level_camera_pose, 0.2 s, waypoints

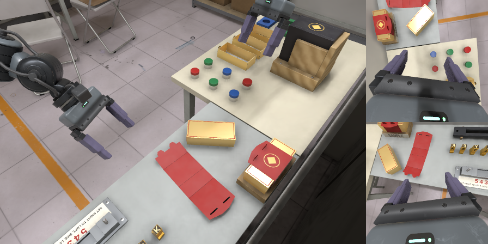R -167 466 338, 61 75 -25, -41 3 -91, 88. L 195 392 602, -33 88 -33, -49 14 86, 94. Camera 611, -2 77 64, 100 2 0
R458616335561575475459503409088 L549598400467588467451514586094

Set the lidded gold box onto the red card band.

R469619340563575479465503406088
